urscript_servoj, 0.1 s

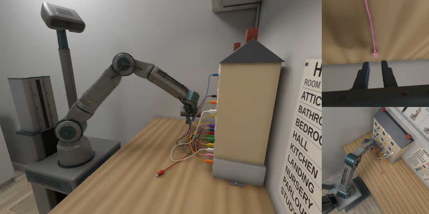R joints -31 38 -7 88 60 56 -106, 549 411 935, -9 70 -71, -99 -12 1, 23. Torso joints 435. Base. Camera 680 -521 1268, -31 91 -26, 95 32 -2
servoj([-0.5409, 0.6570, -0.1152, 1.5289, 1.0511, 0.9777, -1.8584])
rq_move(202)
set_torso([0.435])
set_base([0.000, 0.000, 0.0000])

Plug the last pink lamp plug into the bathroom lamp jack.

servoj([-0.5460, 0.6686, -0.1093, 1.5273, 1.0568, 0.9637, -1.8617])
set_base([0.000, 0.000, -0.0003])
